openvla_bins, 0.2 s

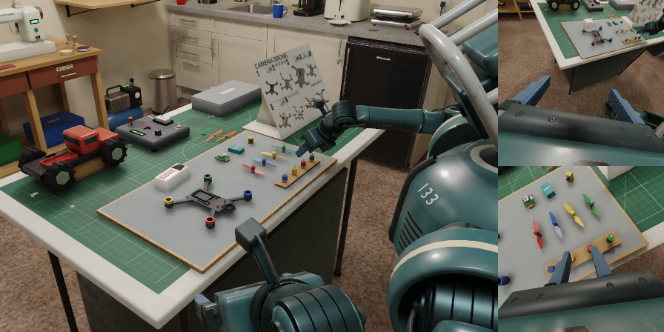R 172 -46 1279, -38 43 82, 80 -29 52, 38. L -3 164 541, -28 14 95, 94 -14 30, 110. Base. Camera 674, 1 -87 -48

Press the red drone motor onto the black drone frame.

134 129 140 122 151 138 87 128 128 128 128 128 128 255 128 128 128
